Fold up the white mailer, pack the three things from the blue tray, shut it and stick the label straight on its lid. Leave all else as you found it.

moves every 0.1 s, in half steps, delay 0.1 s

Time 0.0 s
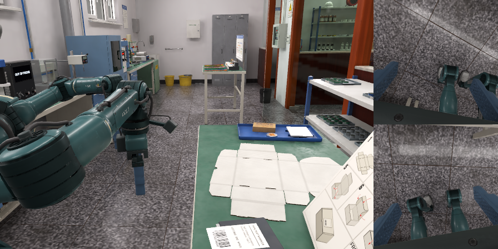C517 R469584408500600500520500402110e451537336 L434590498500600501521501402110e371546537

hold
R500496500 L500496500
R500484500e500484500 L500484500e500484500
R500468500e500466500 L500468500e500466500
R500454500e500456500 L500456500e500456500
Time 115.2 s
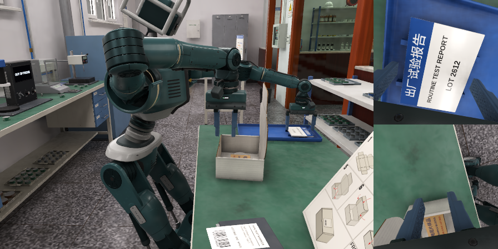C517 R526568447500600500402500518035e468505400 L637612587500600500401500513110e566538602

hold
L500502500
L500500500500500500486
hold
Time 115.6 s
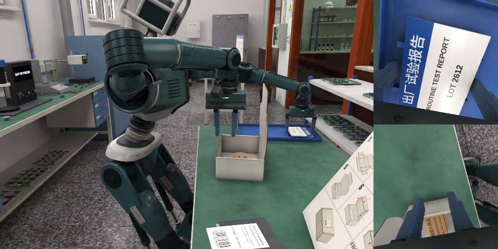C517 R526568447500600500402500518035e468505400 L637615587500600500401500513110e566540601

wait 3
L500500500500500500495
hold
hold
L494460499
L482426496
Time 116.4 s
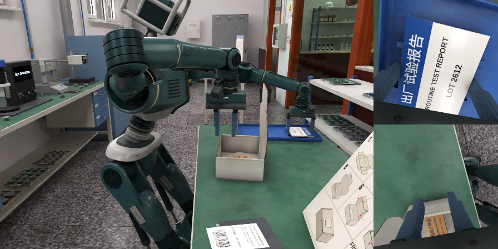C517 R526568447500600500402500518035e468505400 L637615587500600500401500513100e566540601

Re502500501 L454430491500502500500e476444565
L427458485
L410474482
L400476479499502502500
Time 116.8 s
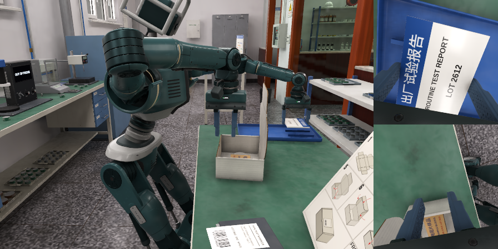C517 R526568447500600500402500518035e468505400 L628602584500600500401500514100e561530614

L397476477
L394476477501502503500e458484554
L394476477501502503500
L394476477501504503500
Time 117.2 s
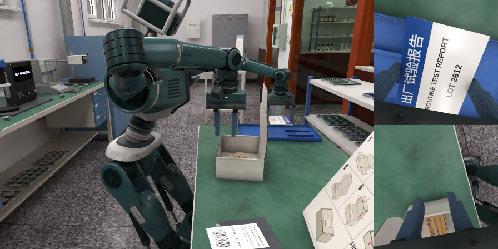C517 R526568447500600500402500518035e468505400 L606597579501600500401500515100e551527628

L394476477
L395476476500502500500
L397476477500502500500
L397476477
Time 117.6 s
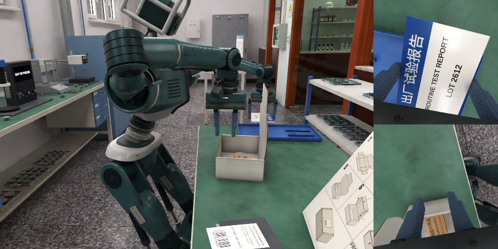C517 R526568447500600500402500518035e468505400 L583592574501600500401501517100e543526637

L402478473501502503500e488490509
L409478465
L425482449499502502500
L441488436
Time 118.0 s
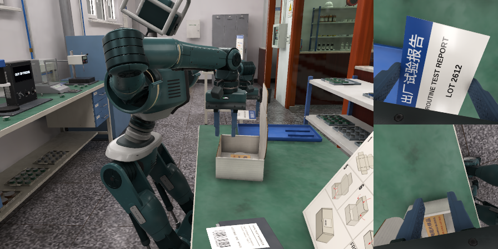C517 R526568447500600500402500518035e468505400 L562587568501600500402501518100e540525639

L460494419
L477496404
L485498395e573466390
L487500391
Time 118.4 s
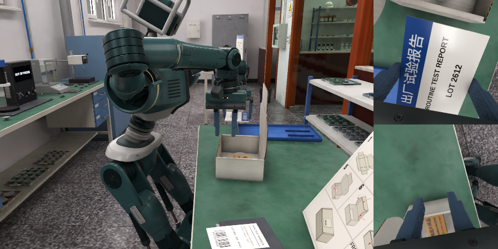C517 R526568447500600500402500518035e468505400 L553585548500600500402500519100e556518619

L489500392500500500500
L489500392
L490500390e529490384
L490500390e518492387
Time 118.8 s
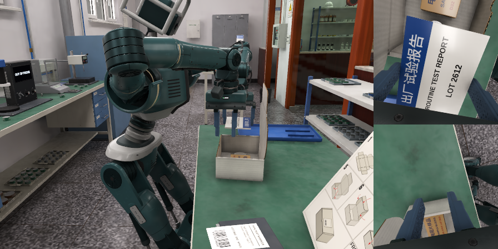C517 R526568447500600500402500518035e468505400 L550585527500600501402500519100e564515599

L490504398e509500393
L491510403e504508402
L495532424e502522424
L497560451e501532444
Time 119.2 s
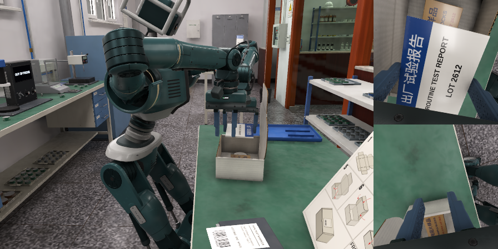C517 R526568447500600500402500518035e468505400 L548586505500600501402500519100e567515576

L501582475e504542467
L504594490e505552480
L503582499e503542488
L502560501500500500511
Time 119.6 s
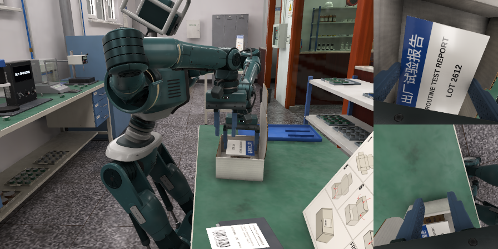C517 R526568447500600500402500518035e468505400 L548605498500600501402500519100e568526566

L502530501
L500510500
hold
hold
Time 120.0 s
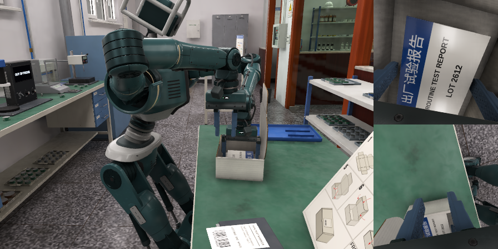C517 R526568447500600500402500518035e468505400 L548610498500600500402500519110e568528565

hold
L499444502
R502498501 L499390506497500501500
R508484502503500499500 L494376522494502501500e497434550
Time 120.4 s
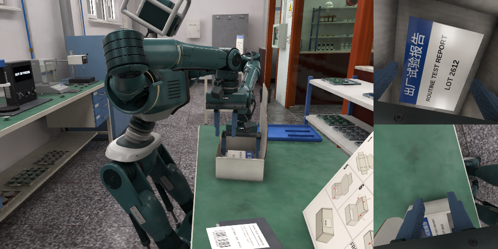C517 R526568447500600500402500518035e468505400 L548602498500600500402500519110e568526566

R517470506506502499500 L491388541491502504500e495440572
R529454511510502499500 L488400565485500505500
R537442513512502500500 L483410586482500506500
R541438513513504501500 L486416595480502506500
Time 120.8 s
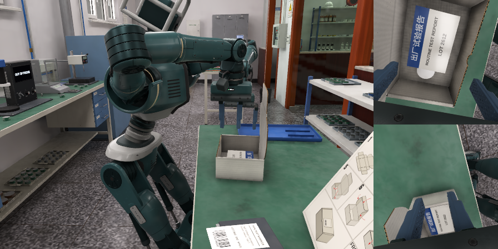C517 R531560448501600506402499519035e469503401 L546579509498600491402499519110e567514582

R545440514514504499500 L492418596479502508500
R547450515515504498500 L507424596479502508500
R550462514515504498500e527486517 L523430596476502509500e426526647
R553476516517506499500 L542438596475502510500e414538635
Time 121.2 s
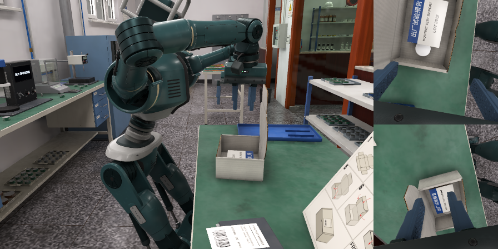C517 R541548451501599516403498522035e474500404 L545562530493596475402498521110e558514614

R555488517518506497505 L556448593475504510460e417546609
R554504515518504497500 L574462586475504510460e428544578
R553516514517504496500 L590474579474502508460
R554528515515504498500 L600484573476502509460
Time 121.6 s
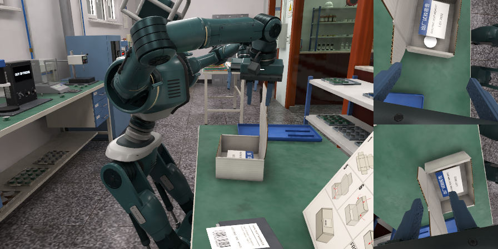C517 R552547455503596529403496525040e482499407 L559552549485589456403496524095e541522638

R550530514515504498500 L598490565479502508460
R531522507510504499500 L565494540485500505460
L524498515494498501468
hold
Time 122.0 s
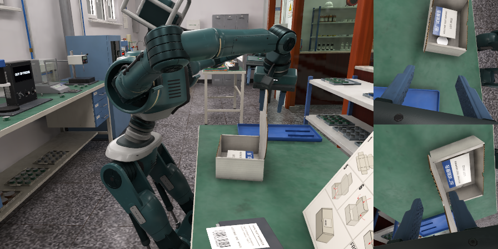C517 R561552457505593537404494528040e488504408 L575550561481581445403494525059e536527642

hold
hold
hold
hold
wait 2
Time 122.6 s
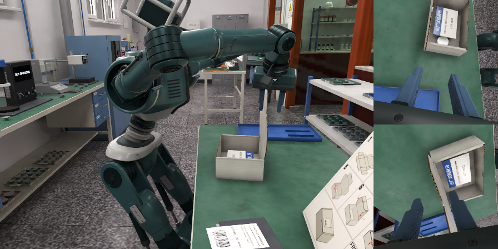C517 R561552457505593537404494528040e488504408 L575550561482582445403495525041e536527643

B497498501
B488493503
B475487507
B463480510
B454475513
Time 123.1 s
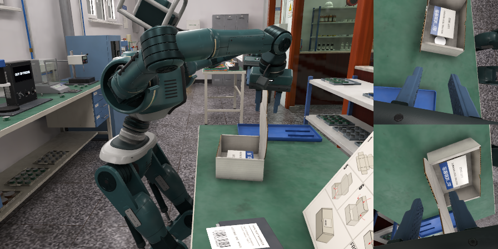C517 R556553457505593537404494527040e484504407 L570550561482582445403494524041e529527642

B449472514
B449472515
B452474514
R502500501 B458477512
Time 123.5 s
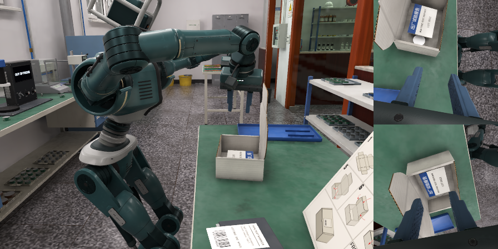C517 R535552457503593537403494523040e465504404 L544550561484582444402495520041e500527641

B469483508
B482490505
R506504501500500500500
hold
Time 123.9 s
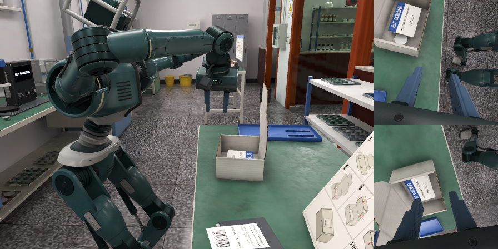C517 R520552456503593537402495520040e452504401 L526549561486582444402495517041e481527639

hold
hold
R498498499
hold
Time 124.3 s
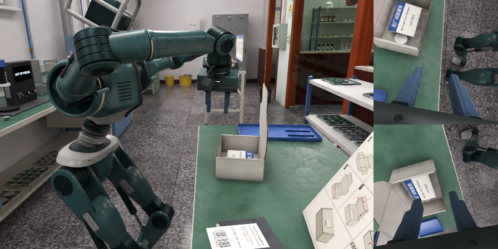C517 R521552457503593537402495520040e453504402 L527550561486582444402495517041e481527639

hold
R522504495 L545508488
R547508489 L590518476
R561512486 L612524470
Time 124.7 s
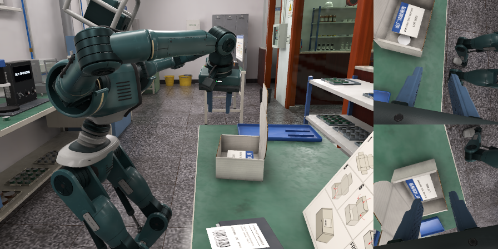C517 R524552456503593537402495520040e454504402 L533551559486582444402495517041e484527638

R561510486 L612520470
R567504487 L608512473e570486428
R577500486 L607508474e564482422
R580498484 L598500478
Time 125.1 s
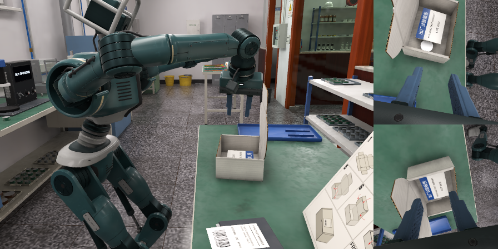C517 R538554452502593538402494520040e463507409 L557554553485582444402494517041e500525624

R580494484 L587496481
R575498490 L578500480
R564522502499500497500 L561520469
R551536508 L544532463
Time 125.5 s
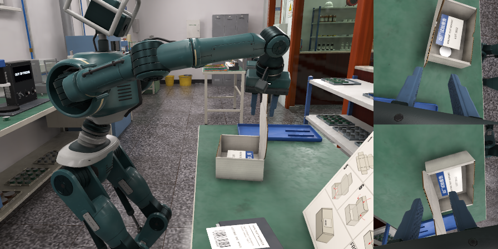C517 R554554450502593538402494520040e477511424 L575555549485582444402494517041e512523605

R527526505 L522522476
R508508502
hold
hold
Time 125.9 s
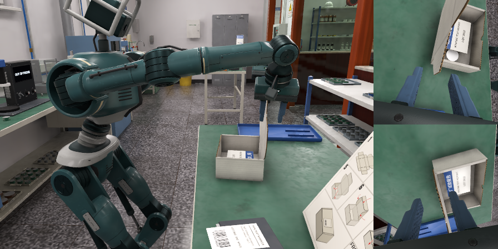C517 R559559451503593538402495520040e483516433 L579559545486582444402494517041e516524597

L502502501
hold
R502520508 L497518489
R505548519 L493544470
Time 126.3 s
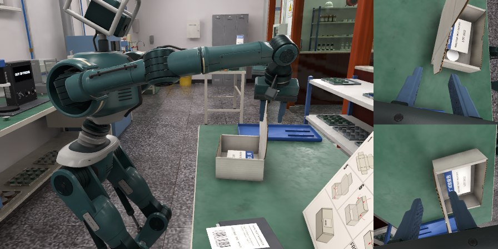C517 R559560452503593537402495520040e483516432 L579560544486582444402495517041e516525597

R505568526 L492560460
R505568526 L492562460e501520498
R502548520 L492542471498500499500
L496518488
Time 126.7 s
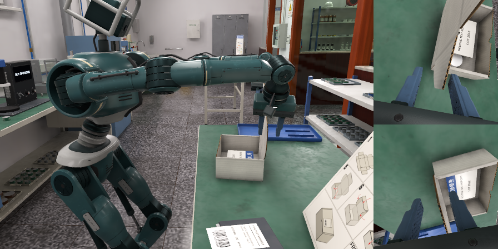C517 R560574457503593537402495520040e484522431 L577572536486582444402495517041e516530597

hold
R500498500502500501460 L500498500500500500460
hold
R500502500500500500500
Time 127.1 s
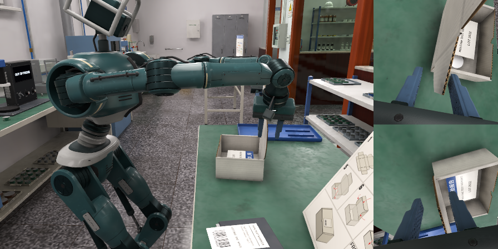C517 R560574457502593538402494520031e484522432 L577572536486582444402495517032e516530597

R500500500
hold
hold
hold
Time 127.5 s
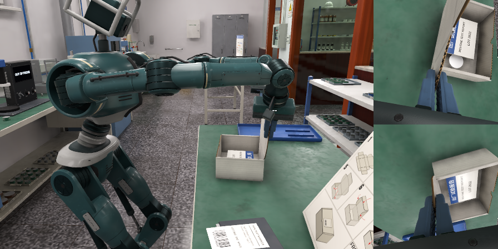C517 R560574457503593538402495520003e484522431 L577572536486582444402495517003e516530597

hold
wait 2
R493500503498516499500e485480472 L494500501501482498500
R484500507498532499500 L487500502501466498500
R479500511498538499500 L483500501501460498500
